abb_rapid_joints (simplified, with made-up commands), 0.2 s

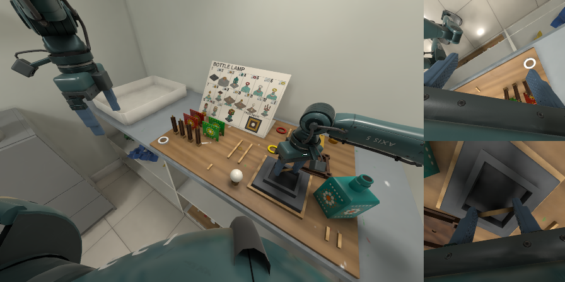R joints 87 45 -92 107 -94 87 -137, 440 -178 82, 0 0 -100, -34 94 -1, 56. L joints 154 -18 137 109 33 66 59, 379 358 266, -1 0 -100, 94 34 -1, 110. Torso joints 325. Base. Head 11 42. Camera 111 16 479, 72 14 -68, 19 -98 0
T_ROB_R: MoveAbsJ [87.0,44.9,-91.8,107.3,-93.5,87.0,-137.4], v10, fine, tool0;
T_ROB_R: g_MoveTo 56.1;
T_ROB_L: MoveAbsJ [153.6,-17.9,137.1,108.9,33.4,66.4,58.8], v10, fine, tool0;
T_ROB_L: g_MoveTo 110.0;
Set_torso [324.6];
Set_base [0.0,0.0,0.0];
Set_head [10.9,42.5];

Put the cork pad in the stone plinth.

T_ROB_R: MoveAbsJ [86.8,44.3,-91.6,106.5,-93.4,86.6,-138.1], v30, fine, tool0;
T_ROB_R: g_MoveTo 46.7;
Set_base [-0.1,0.0,0.0];
